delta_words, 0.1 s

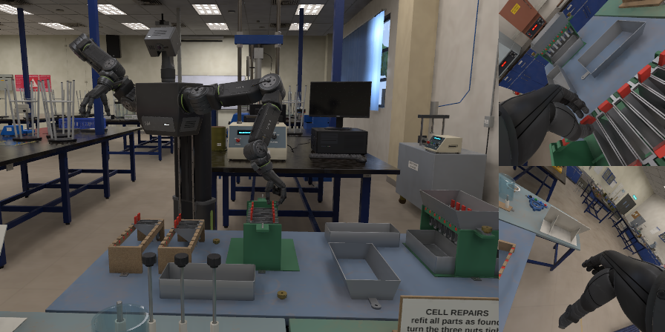R -584 66 1531, 0 100 0, -54 0 -84, 81, tips 13 -10 103, 18 89 104, 3 90 105, -11 90 102, -24 88 86. L 92 375 1403, -15 99 0, -99 -15 5, 19, tips 13 -23 105, 20 -55 106, 6 -55 106, -8 -33 53, -18 -33 49. Base. Camera 562, 0 17 99, 100 -1 0

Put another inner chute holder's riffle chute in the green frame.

R away 1 tipaway 0 L left 6 up 32 near 2 cw 3t500500500i500500500m500500500r500500501l500500501 B500500500
